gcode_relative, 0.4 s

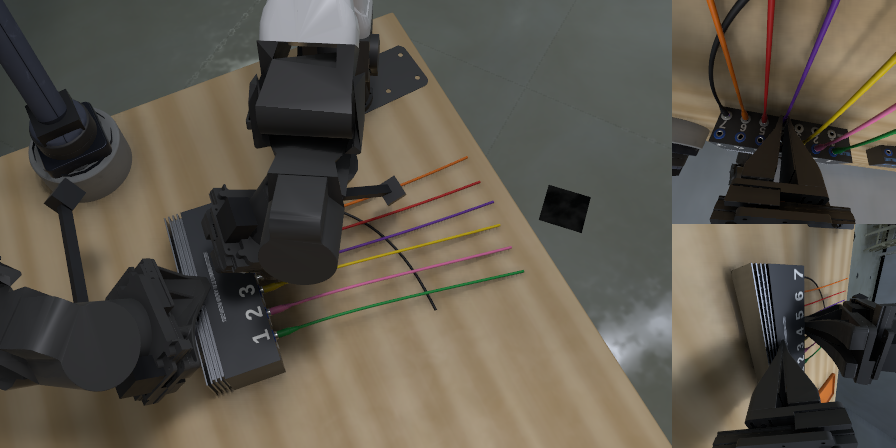R 224 58 58, 1 69 -72, -1 72 69, 0. L 229 130 20, -8 -53 -84, 99 -15 -1, 5. Camera 496 88 643, -41 17 -90, 47 88 -4

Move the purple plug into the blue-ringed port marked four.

T2 G91 G1 X2.4 Y16.6 Z0.3 A1.6 B-0.3 C0.2 S0.0
